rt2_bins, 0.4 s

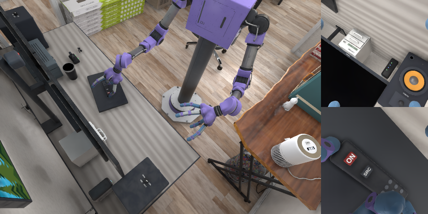R 692 -448 43, 41 -28 -87, -55 -83 0, 144, tips 0 -82 179, 110 0 179, 0 82 180, 26 0 113. L 693 191 242, 53 -63 -57, -37 44 -82, 195, tips 0 110 179, 110 0 179, 0 -110 179, -110 0 179. Camera 1205 226 1209, -45 -19 -87, -54 83 10

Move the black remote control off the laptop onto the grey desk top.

0 134 155 155 128 128 160 86 128 128 128 128 128 128 128 128 128 128 128 128 128 128 128 128 128 128 0 128 128 128 128 128 128 128 128 128 128 128 128
